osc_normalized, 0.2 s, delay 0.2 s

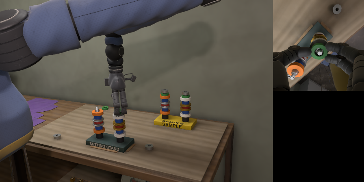R 546 -284 175, -1 0 -100, -81 -59 0, 30, tips 0 -27 159, 15 25 160, -15 26 160. Base. Camera -484 -818 612, 88 38 -29, 38 -92 -5

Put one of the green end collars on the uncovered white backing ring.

[-0.001, 0.001, -0.008, 0.000, 0.000, 0.000, 0.58, 0.000, -0.014, 0.001, 0.000, 0.026, 0.010, 0.000, 0.014, -0.001, 0.000, 0.000, 0.000]
